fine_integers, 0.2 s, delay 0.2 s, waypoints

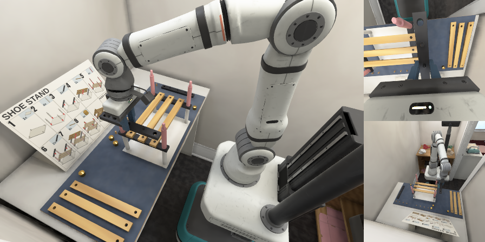R 466 128 1139, 0 0 -100, 2 100 0, 25. Base. Camera 198 428 1572, 20 -64 -74, -93 -35 6
46577,12791,113882,285,31381,7,2497,0,0,0

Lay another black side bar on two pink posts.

45948,8809,118382,236,31407,44,1518,41,10,-6
